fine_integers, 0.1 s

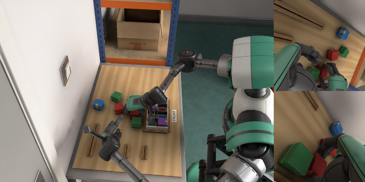R 544 -46 43, 4 -35 -94, 99 13 0, 40, tips 15 19 124, 24 73 125, 6 74 125, -10 40 64, -21 39 58. L 585 103 148, -15 -99 -4, -50 4 87, 60, tips 15 -9 125, 24 -84 126, 7 -84 126, -10 -40 66, -22 -40 59. Base. Camera 345 778 1016, 16 -70 -70, -97 -23 1
54378,-4617,4344,18830,21457,-3406,3998,1526,1852,12415,2376,7324,12533,649,7375,12522,-966,3988,6366,-2107,3946,5775,58461,10288,14829,15312,-5352,2837,6004,1494,-905,12456,2405,-8395,12591,672,-8422,12550,-961,-4037,6579,-2151,-3951,5918,0,0,0

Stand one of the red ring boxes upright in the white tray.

54411,-4598,6097,18868,21488,-3299,2498,1607,2971,12257,2276,6624,12433,649,6775,12322,-966,3988,6066,-2049,3944,5584,58464,10292,14830,15284,-5347,2840,6001,1504,-866,12456,2406,-8440,12591,670,-8437,12553,-962,-4038,6561,-2135,-3951,5921,-5,-2,0
